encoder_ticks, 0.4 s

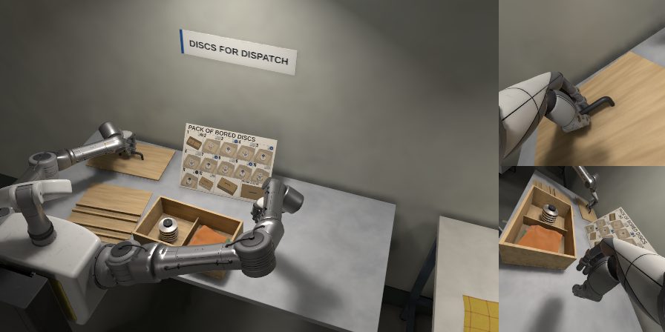R joints 84 100 -95 97 138 -54 -63, 544 -519 197, 0 0 -100, 51 86 0, 30, tips 15 27 134, 25 73 135, 6 73 135, -12 74 132. L joints 68 33 -69 50 53 -49 45, 887 251 51, 0 0 -100, -100 -6 0, 9, tips 16 -34 134, 25 -59 136, 6 -60 135, -11 -60 132. Torso joints 703. Base. Camera -556 -796 1539, 70 21 -68, 31 -95 2
3009,3181,970,3151,3623,1429,1333,30,15,27,134,25,73,135,6,73,135,-12,74,132,2819,2422,1268,2622,2654,1490,2557,9,16,-34,134,25,-59,136,6,-60,135,-11,-60,132,703,0,0,2048

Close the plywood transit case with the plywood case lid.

3009,3182,970,3151,3623,1429,1333,30,14,27,134,25,73,135,6,74,135,-12,74,132,2819,2423,1269,2625,2653,1489,2559,0,18,-56,127,22,-47,131,6,-54,133,-11,-59,130,703,0,0,2048
